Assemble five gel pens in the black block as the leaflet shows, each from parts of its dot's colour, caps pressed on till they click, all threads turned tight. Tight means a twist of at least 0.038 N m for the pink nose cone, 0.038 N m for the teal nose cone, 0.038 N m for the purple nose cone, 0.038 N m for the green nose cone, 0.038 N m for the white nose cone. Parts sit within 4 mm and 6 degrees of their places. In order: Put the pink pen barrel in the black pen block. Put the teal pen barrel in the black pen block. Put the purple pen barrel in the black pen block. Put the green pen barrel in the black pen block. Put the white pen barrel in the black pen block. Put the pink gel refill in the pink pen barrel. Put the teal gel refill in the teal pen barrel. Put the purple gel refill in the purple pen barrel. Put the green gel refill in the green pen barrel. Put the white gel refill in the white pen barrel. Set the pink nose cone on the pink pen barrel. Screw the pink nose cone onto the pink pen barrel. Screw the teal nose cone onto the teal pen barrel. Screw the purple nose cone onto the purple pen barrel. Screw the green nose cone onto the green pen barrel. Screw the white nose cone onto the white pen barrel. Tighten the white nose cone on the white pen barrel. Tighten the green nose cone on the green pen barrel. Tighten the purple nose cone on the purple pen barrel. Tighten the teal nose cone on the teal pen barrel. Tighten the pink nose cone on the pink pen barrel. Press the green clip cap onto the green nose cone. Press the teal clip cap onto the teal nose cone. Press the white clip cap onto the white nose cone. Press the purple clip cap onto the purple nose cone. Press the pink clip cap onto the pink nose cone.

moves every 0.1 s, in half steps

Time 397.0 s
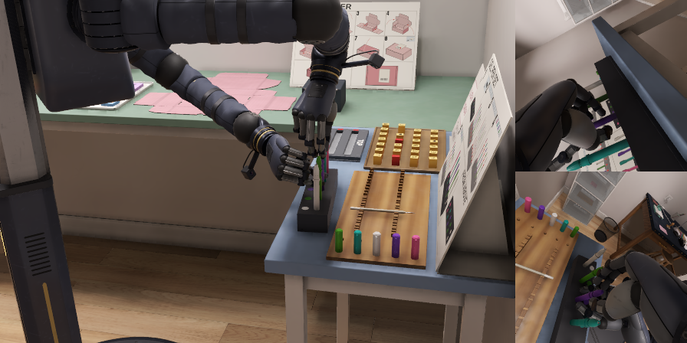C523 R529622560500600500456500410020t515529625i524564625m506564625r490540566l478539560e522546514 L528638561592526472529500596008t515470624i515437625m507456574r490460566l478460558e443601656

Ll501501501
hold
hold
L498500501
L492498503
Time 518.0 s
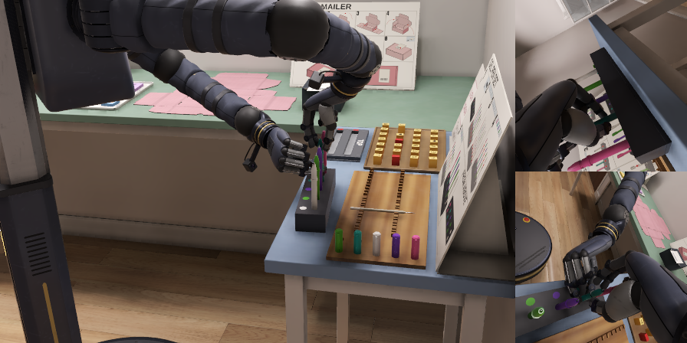C523 R530622572500600500432500574020t516529624i524564625m507565625r490540566l479539559e514546489 L529638572593526473528499596000t515463624i517444625m506455563r490457556l478458551e441599663

R503498501500394500500
R501500502498394501500e531502591
R500500500497394499500
R500500500497394499500
R500502500497394499500e516496583
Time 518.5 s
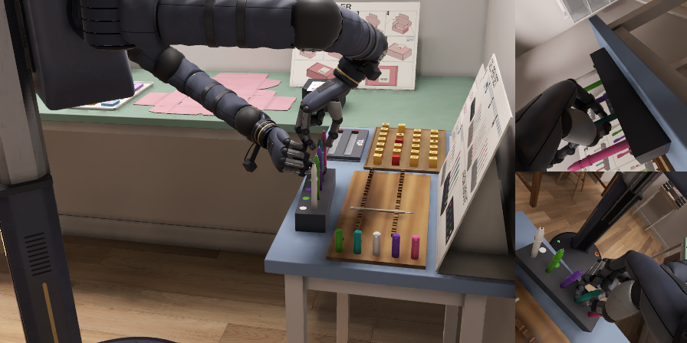C523 R530622572500600501402500482020t516529624i524564625m507564625r490540566l479539559e521548512 L529638572593526473528500596000t515463624i517444625m506455563r490457556l478458551e441599663

R503502501497394499500
R502500499497394499500e506482561
R500500500499394498500
R500500500499406498500
R500500500497446499500
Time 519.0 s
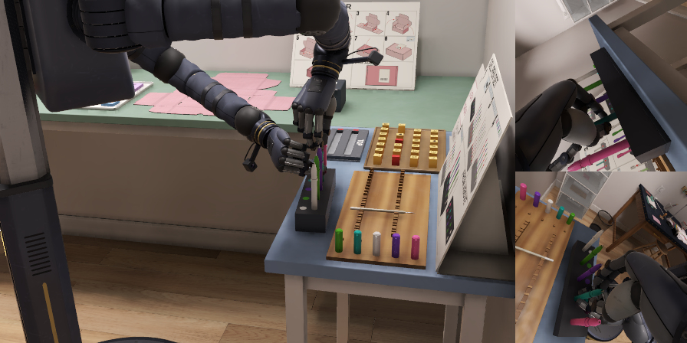C523 R530622572499600500454500411020t516529624i524564625m507564625r490540566l479539559e523545527 L529638572593526473528500596000t516463624i516444625m506455563r490457556l478458551e441599664

hold
hold
hold
Rt499504500i500496500m500495500
hold
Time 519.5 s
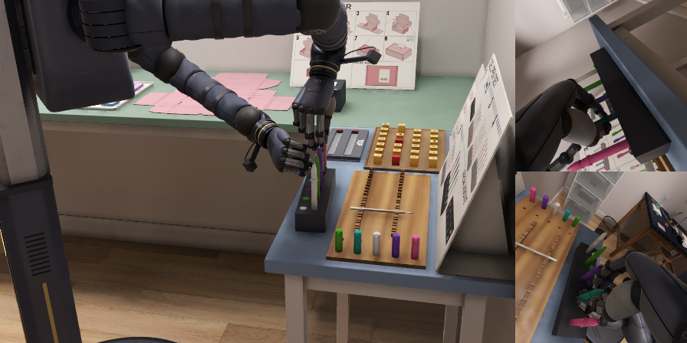C523 R530622572500600499456499410018t515530624i524563625m507564626r490540566l479539559e523544527 L529638572593526473528500596000t516463624i516444625m506455563r490457556l478458551e441599664

Ri500496500m500494500
Rt500503500i500495500m500494500
Rt500503500m500494500
Ri500495500m500494500
Rt500503500i500495500m500494499
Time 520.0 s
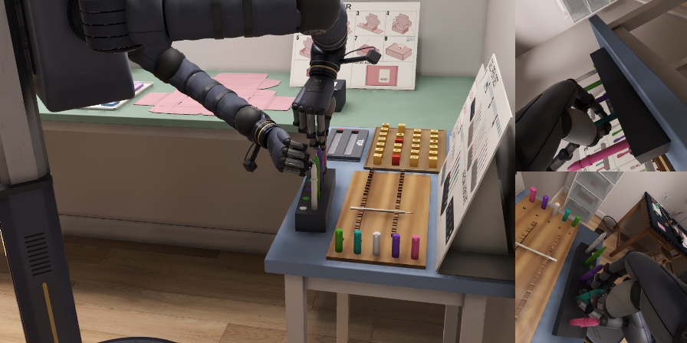C523 R530622572500600499456499410005t515535624i524556625m507554626r490540566l479539559e523544527 L529638572593526473528500596000t516463624i517444625m506455563r490457556l478458551e441599664

Rt500499500i500495500m499499499
Rt500501500i500499500m499498499 Lt503479492
Rt501506498i499499499m499496498r500500499l500500499
Rt501509498i499499499r500500497l500500497
Rt500506498m500497499
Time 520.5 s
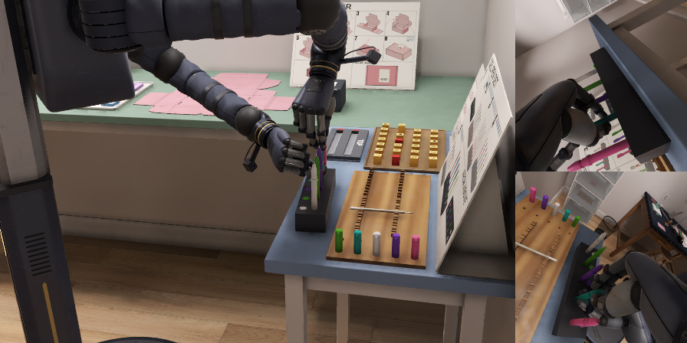C523 R530622572500600499456499410002t515536624i524555626m506552625r490540564l479539558e523544527 L529638572593526473528500596000t515463624i516444625m506455563r490457556l478458551e441599664

R498500501502514499500i499497499r500500497
R500500500502554499500t500506498i499496498m500497498r500500497l501501498e501504485
R501500497500588500500m500496498l501501498
R501500497500602500500t501508498r500500497l501501498
R499500498501606502500t501509497m500495498r500500497l500500498e496514446
